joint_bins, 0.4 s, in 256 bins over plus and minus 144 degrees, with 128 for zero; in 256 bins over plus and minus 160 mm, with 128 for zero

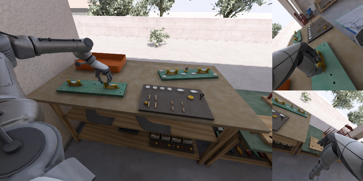R joints 16 136 -14 127 109 -36 35, 501 -450 255, 0 0 -100, 100 0 0, 104, tips 9 -10 133, 25 112 135, 7 113 135, -11 113 131. L joints 81 96 -90 91 139 -59 -66, 556 530 66, -1 1 -100, -47 88 1, 23, tips 15 -30 134, 26 -69 136, 7 -69 135, -11 -46 62. Torso joints 572. Base. Head 29 39. Camera 128 43 482, 68 38 -63, 49 -87 0

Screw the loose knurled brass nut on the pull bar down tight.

128 128 128 128 128 128 128 255 128 128 128 128 128 128 128 128 128 128 128 128 129 135 123 145 97 147 179 54 128 128 128 128 128 128 128 128 128 128 130 133 128 128 128 128 128 128
